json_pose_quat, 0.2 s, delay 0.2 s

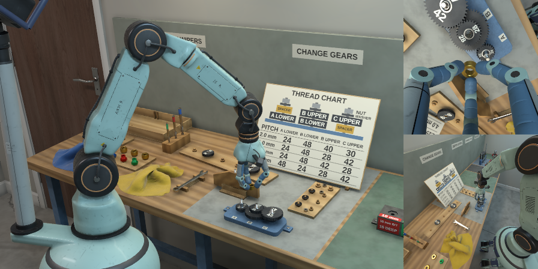R 221 -380 109, 0 -1 -100, -1 100 -1, 19, tips 0 -19 147, 14 8 146, -15 9 147. Base. Camera -1067 -644 863, 87 28 -40, 27 -96 -7
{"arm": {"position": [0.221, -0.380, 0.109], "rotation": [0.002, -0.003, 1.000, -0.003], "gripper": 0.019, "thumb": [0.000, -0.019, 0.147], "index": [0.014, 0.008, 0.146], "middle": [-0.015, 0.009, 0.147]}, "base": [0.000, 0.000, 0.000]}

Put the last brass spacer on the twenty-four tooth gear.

{"arm": {"position": [0.206, -0.351, 0.110], "rotation": [0.000, -0.015, 1.000, 0.001], "gripper": 0.004, "thumb": [0.000, -0.013, 0.145], "index": [0.011, 0.005, 0.145], "middle": [-0.010, 0.003, 0.144]}}
